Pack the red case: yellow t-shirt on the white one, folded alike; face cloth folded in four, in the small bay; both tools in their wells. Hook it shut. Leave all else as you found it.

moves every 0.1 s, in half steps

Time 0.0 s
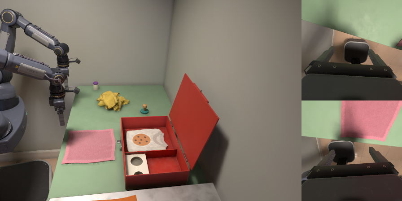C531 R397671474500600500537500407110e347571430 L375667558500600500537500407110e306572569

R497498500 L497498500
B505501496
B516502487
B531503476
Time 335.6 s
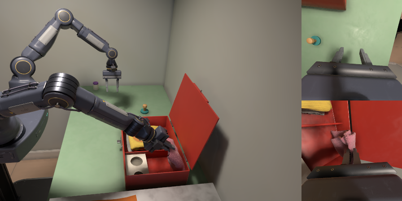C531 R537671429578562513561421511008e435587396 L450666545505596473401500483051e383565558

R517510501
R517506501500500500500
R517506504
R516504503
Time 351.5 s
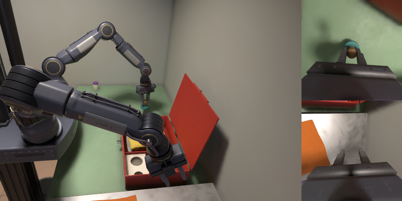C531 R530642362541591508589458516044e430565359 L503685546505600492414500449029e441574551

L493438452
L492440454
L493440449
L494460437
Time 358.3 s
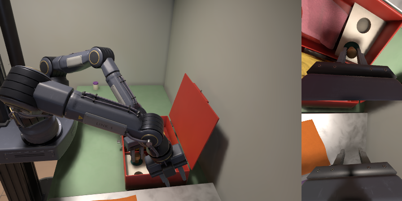C531 R530642362541591508589458516044e430565359 L497692430504600493414500450038e449587480

L499486502
L499474502
L497468500
L496468502
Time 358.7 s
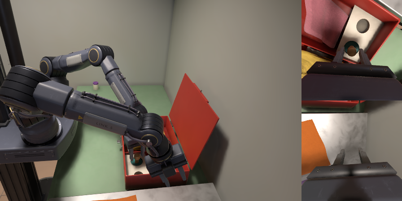C531 R530642362541591508589458516044e430565359 L497688430504600492414500450047e448585481

L497468503
L499468502500500500503
L497460503
L498452506500500500507
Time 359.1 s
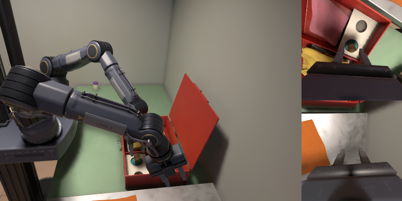C531 R530642362541591508589458516044e430565359 L497682430504600493414500450047e447580482

L496448507
L496450507
L496466505
hold
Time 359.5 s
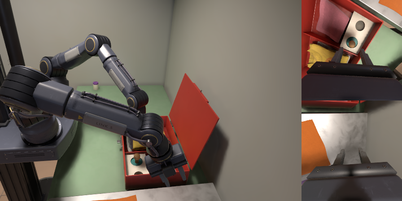C531 R530642362541591508589458516044e430565359 L496672432504600493414500450054e445575484

hold
hold
L483492538500490500500
L466484576500478500500
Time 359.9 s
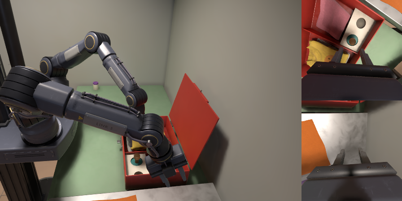C531 R530642362541591508589458516044e430565359 L494671437505600493416500445054e444573486

L461480595498474499500
L460480590500474500500
L460482590502474501500
L460482587500476500500
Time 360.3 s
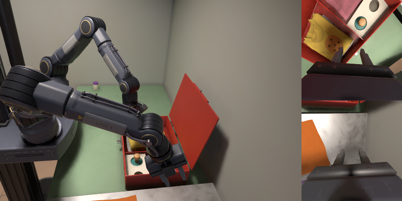C531 R530642362541591508589458516044e430565359 L486667456506600494429500430054e437560498

L460482592500474500500
L460482590500474500500
L457488590502472501500
L454496587502472501500
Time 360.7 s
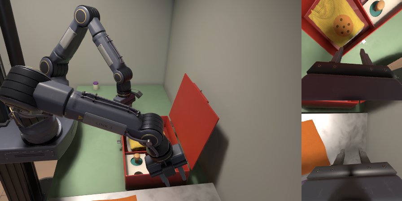C531 R530642362541591508589458516044e430565359 L478664475507600495444500417054e429550508

L453498586500470500500
L453498586500470500500
L454500587500470500500
L456500586502470501500
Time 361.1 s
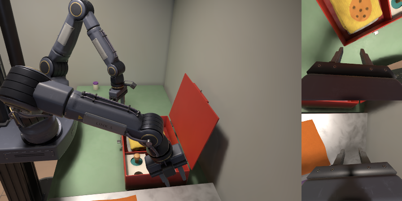C531 R530642362541591508589458516044e430565359 L468664494508600496464500407054e420545517

L453498589502470501500
L453498589500470500500
L453500586500470500500
L452500588500468500500
